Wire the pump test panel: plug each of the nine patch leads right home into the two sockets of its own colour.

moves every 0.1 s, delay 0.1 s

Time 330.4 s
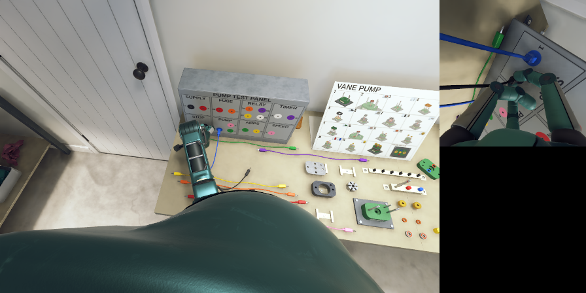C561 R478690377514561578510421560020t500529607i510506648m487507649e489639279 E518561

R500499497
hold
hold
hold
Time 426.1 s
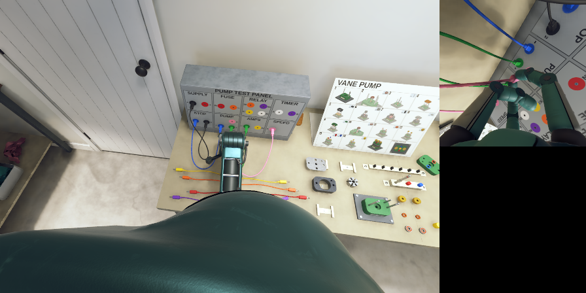C561 R507684363508562578506422562021t500530606i512507650m490506648e499645262 E518561

R499500516500504501500
R500500510
R501500505
R501499504
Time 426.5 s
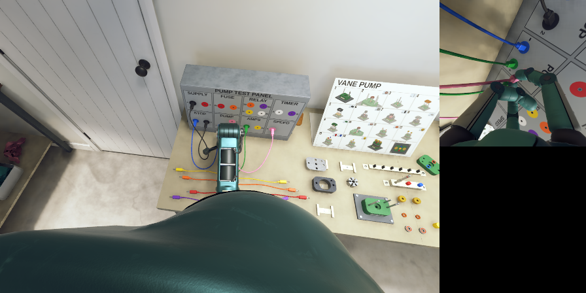C561 R506684369512562578510422561021t500530605i512507650m490506648e499643269 E518561

hold
hold
hold
hold
hold
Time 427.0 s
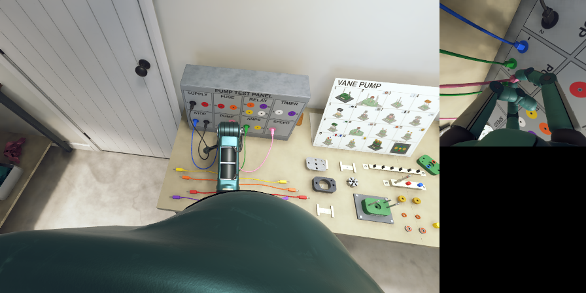C561 R507684370512562578510421561021t500530605i512507650m490506648e499643270 E518561

R501500501499500499500
R501501502499501499500
R500500503
R500500503500501500500
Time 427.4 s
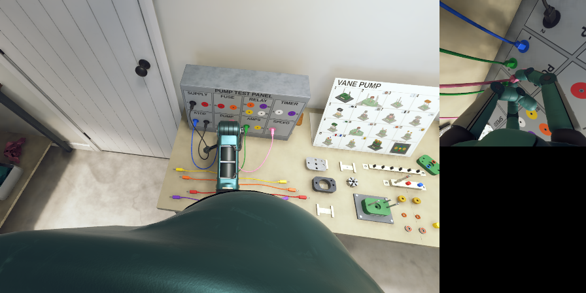C561 R507684370513563577509422562021t500530605i512507650m490506648e499642271 E518561

R501500504
R501500505
R501500506
R501500506
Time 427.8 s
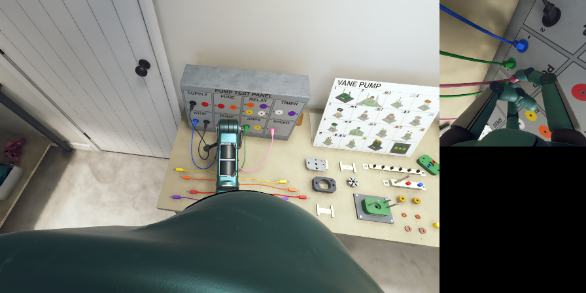C561 R507684372513562577510422562021t500530605i512507650m490506648e499642273 E518561

R501500506
R501500506
R501499507
R501499508
